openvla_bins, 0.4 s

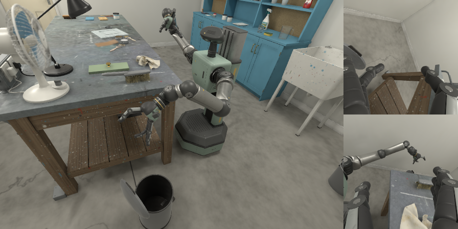R -1 -557 1105, 15 84 -52, -86 -15 -48, 126, tips 0 -75 145, 23 74 147, 0 74 147, -23 74 147. L -176 58 709, -75 66 -10, -60 -73 -34, 78, tips 0 53 146, 23 -100 132, 0 -43 147, -23 -103 129. Camera 1402, 4 -77 -64

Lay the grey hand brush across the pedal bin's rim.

128 128 128 128 128 128 255 128 128 128 128 128 128 128 128 128 128 128 128 127 62 137 97 175 130 124 128 121 127 128 128 128 128 128 128 128 128 128
